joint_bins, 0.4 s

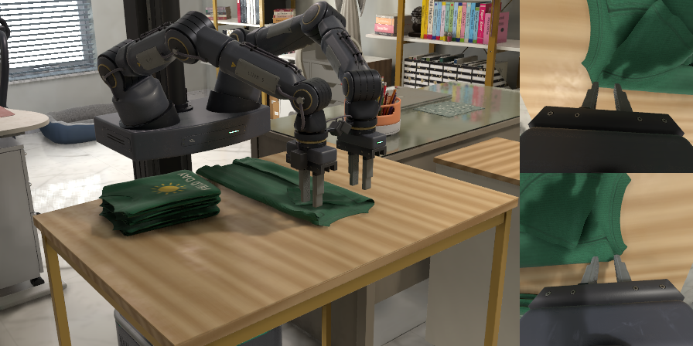R joints -9 76 7 41 -28 70 -68, 658 -71 54, 0 1 -100, 100 0 0, 28. L joints -4 75 17 45 -39 70 -64, 653 83 54, 0 0 -100, -100 -1 0, 28. Torso joints 542. Base. Camera 1578 -884 531, -76 56 -32, 60 80 -3

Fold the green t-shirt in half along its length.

126 131 127 129 127 124 129 65 130 131 129 127 129 126 126 66 128 128 128 128
